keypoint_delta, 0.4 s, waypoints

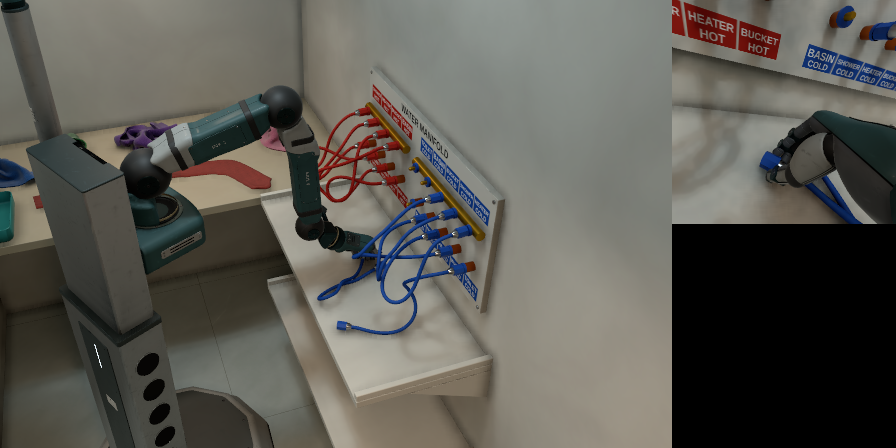R 77 1247 1544, 18 88 43, 98 -11 -18, 15, tips 15 27 126, 22 59 127, 7 56 125. Base. Camera 2046, 0 59 81, 100 0 0

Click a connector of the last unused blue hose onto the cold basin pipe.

R501441496511497499481502503t501526492i498488496m498486492
